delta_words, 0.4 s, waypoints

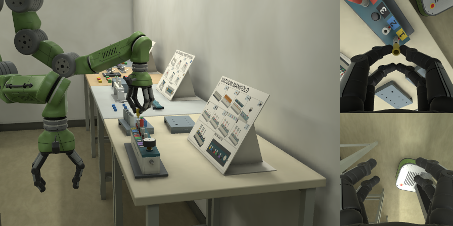R -292 450 1075, 0 100 0, -97 0 -25, 68, tips 18 -42 146, 18 42 146, -18 42 146, -18 -42 147. L -114 381 1646, 0 100 0, -87 0 49, 9, tips 19 12 147, 18 -13 147, -18 -7 144, -18 7 144. Base. Camera 1384, 0 23 97, 100 0 0

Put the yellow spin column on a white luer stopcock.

R right 0 open 1t500500500i500501500m500500500r500499500 L down 13 tipaway 0 close 9t500493497i500511496m500503499r500497499 B500500500
